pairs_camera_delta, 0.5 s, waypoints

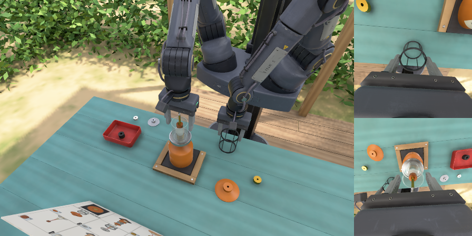R 9 17 671, 3 70 72, -91 -27 30, 68. L 208 66 807, 3 69 72, -92 -27 30, 69. Base. Camera 710, -4 -69 -72

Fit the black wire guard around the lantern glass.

R: position x=-3 y=-59 z=-59 | L: position x=-3 y=-29 z=-31 rotation rx=+0.0 ry=+0.0 rz=-0.1 grip=-4
